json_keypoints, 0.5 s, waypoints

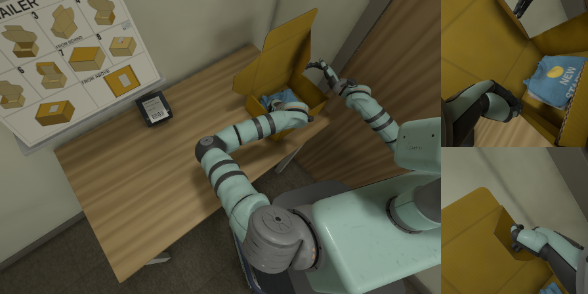R 575 -171 229, 42 90 -11, 91 -42 0, 0, tips 41 72 62, 16 67 106, 4 68 105. L 479 -9 131, 8 2 -100, -100 4 -7, 0, tips 13 -41 102, 19 -44 105, 4 -41 105. Base. Camera 66 353 897, 40 -14 -91, -28 -96 3
{"right": {"points": [524.2, -278.5, 243.0, 565.9, -166.3, 229.4, 584.0, -174.8, 229.5], "thumb": [40.5, 71.6, 61.8], "index": [16.3, 67.0, 105.8], "middle": [3.6, 67.7, 105.0]}, "left": {"points": [470.1, -11.6, 251.0, 469.2, -8.8, 130.7, 489.1, -9.7, 132.1], "thumb": [12.7, -40.5, 102.3], "index": [18.7, -44.2, 105.4], "middle": [3.7, -40.7, 105.0]}, "base": [0.0, 0.0, 0.000]}

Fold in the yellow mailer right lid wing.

{"right": {"points": [537.0, -269.3, 243.6, 570.1, -154.4, 229.3, 588.8, -161.5, 229.3], "thumb": [40.6, 72.1, 61.6], "index": [19.7, 68.9, 104.9], "middle": [3.7, 67.4, 104.9]}, "left": {"points": [470.9, -10.9, 247.7, 469.7, -7.9, 127.3, 489.7, -8.7, 128.8], "thumb": [14.1, -45.4, 100.6], "index": [17.3, -36.6, 102.3], "middle": [3.6, -38.4, 103.5]}, "base": [0.2, 0.0, 0.000]}
